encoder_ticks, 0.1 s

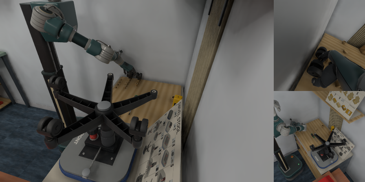R joints 58 -6 -111 77 18 -71 126, 454 231 790, 6 27 -96, 98 -18 1, 62, tips 15 9 124, 24 85 125, 6 85 126, -10 40 66, -21 39 60. Torso joints 784. Base. Camera 592 -955 1429, -5 82 -57, 100 7 2
2709,1979,781,2921,2249,1245,3484,62,15,9,124,24,85,125,6,85,126,-10,40,66,-21,39,60,784,0,0,2048

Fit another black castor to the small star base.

2718,1975,771,2920,2261,1249,3491,62,15,9,124,23,85,126,6,85,126,-10,40,66,-21,39,60,784,0,0,2048
